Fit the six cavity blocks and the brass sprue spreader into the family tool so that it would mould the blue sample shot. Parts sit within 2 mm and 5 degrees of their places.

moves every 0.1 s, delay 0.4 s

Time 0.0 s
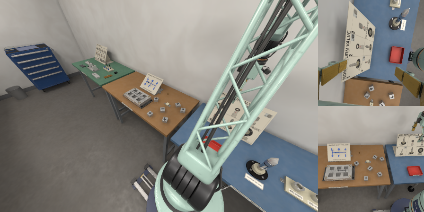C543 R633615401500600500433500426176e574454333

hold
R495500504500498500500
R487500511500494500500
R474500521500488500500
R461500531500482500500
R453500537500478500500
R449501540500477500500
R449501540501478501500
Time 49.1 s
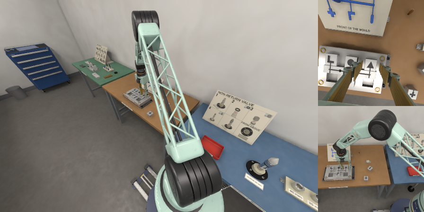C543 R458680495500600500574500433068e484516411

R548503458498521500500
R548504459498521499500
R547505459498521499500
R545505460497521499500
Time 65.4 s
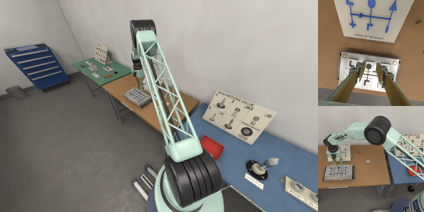C543 R450672511499600501574501432037e479526415

R565497507
R565498506
R565497506
R564500507
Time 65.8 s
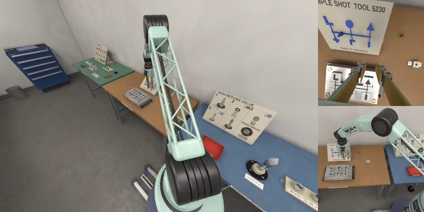C543 R477671514499600501574501432036e495521417

R562507507
R551518505
R535527503
R518528502
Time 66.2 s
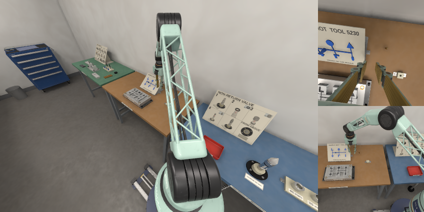C543 R504670517499600500574501432036e511520419

R507524501
R501515501
R499507500
hold
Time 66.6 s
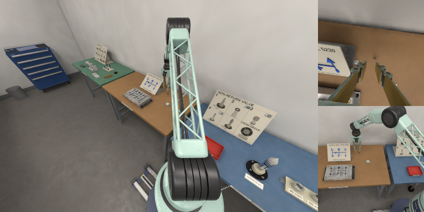C543 R523678519499600500574501432036e524524422

R500501500
hold
hold
hold
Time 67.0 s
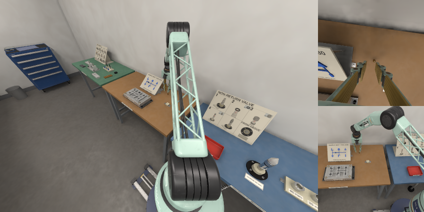C543 R524683519500600500574500432036e525528424

R508503499
R515506499
R514511500
R506514500
R500517500
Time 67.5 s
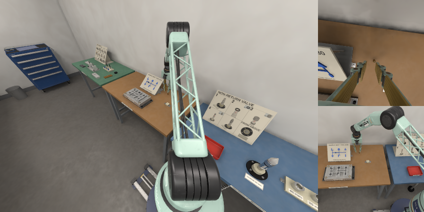C543 R524683519500600500574500432036e524528424

R500517500500500500464
R500512500
R500507500
R500502500
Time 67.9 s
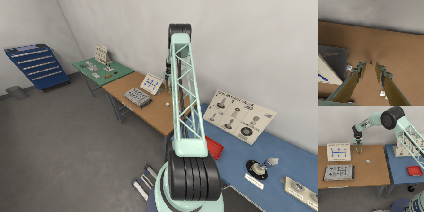C543 R528687519500600500574500432036e527531425

hold
hold
hold
hold
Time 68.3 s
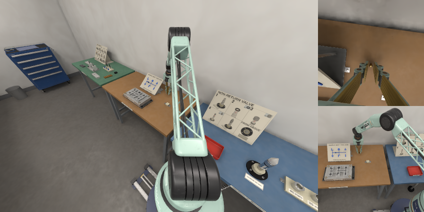C543 R528693519500600500574500432014e527534427

R499489500
R497476500
R486460499
R472455497
R454462495
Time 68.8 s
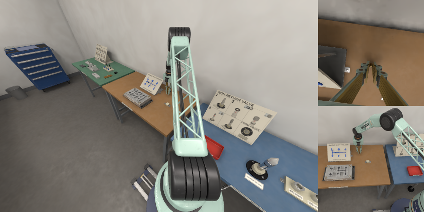C543 R528693519500600500574500432011e527534427

R441475494
R434489493
R432495493
R432497493
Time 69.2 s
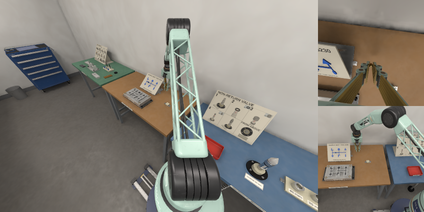C543 R521677518499600501573501432011e524525422

R432498493
R432497493
R433497493
R432497493
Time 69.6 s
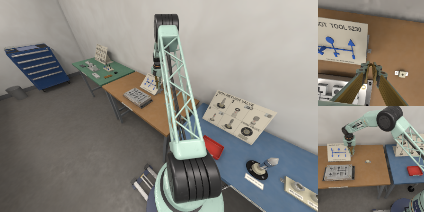C543 R494672515501600500573500432011e508520419

R433497493
R434497493
R437499494
R444502494
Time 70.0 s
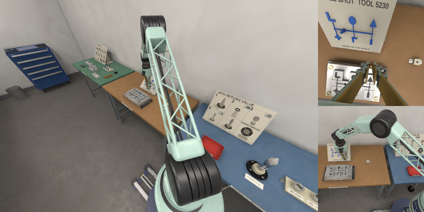C543 R466671512501600500573499432011e492522417

R455505495
R471508497
R484510499
R494509500
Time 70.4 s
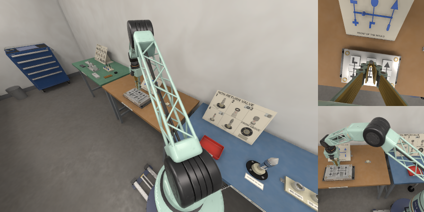C543 R439670510501600500573499432011e476526414

R499506500
R501503500
R500503500
hold
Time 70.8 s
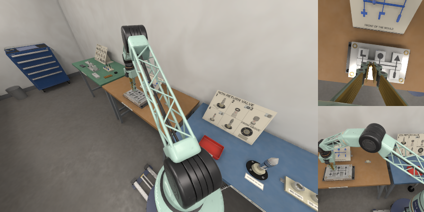C543 R428673508500600500574499432011e468531414

R500501500
hold
hold
R500501500
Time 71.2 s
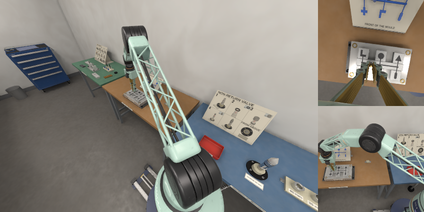C543 R428675508499600500574500432011e468532414

R500502500
R500505500
R500508500
R500511500
R500512500
R500509500
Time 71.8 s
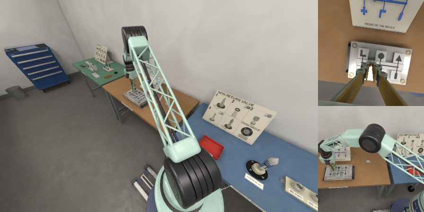C543 R428675508500600500574500432011e468532414

R500503500501500500500
hold
hold
R500501501499500500515
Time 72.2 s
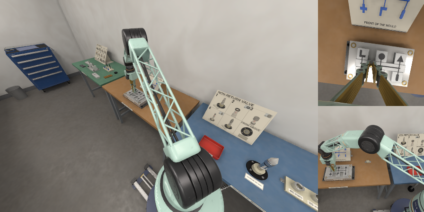C543 R428679508500600499574500432011e468535415

hold
hold
R500500499
R500498499
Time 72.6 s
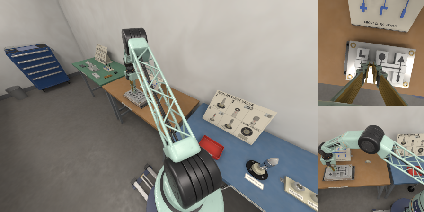C543 R428680508500600500574500432011e467534415

R500492500
R500484500500500500540
R500472500500500500540
R500463500500500500540
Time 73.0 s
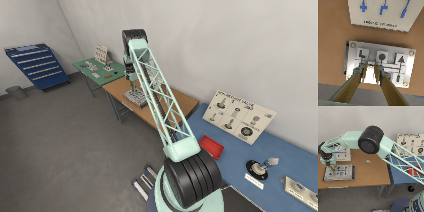C543 R428680509500600500574500432027e468535416

R500457500500500500540
R500458500500500499540
R500468501500500499540
R499479500499500500540
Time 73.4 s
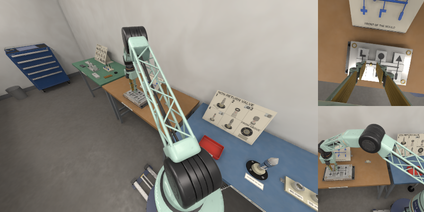C543 R428674508500600500574500432050e468531414

R500490500499500500540
R500497500499500500530
hold
hold
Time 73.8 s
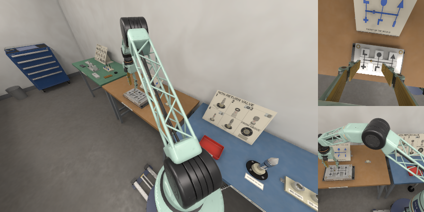C543 R428658509500600501574501432095e470522410

hold
hold
hold
hold
